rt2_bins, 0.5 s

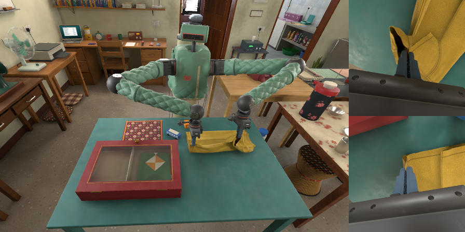R 785 -69 68, 20 0 -98, -98 0 -20, 3. L 774 202 117, 22 3 -97, -97 -10 -22, 3. Base. Camera 1438 -239 813, -77 6 -63, 5 100 3

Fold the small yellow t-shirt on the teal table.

0 109 128 120 127 94 128 250 95 127 110 133 87 161 245 128 128 128
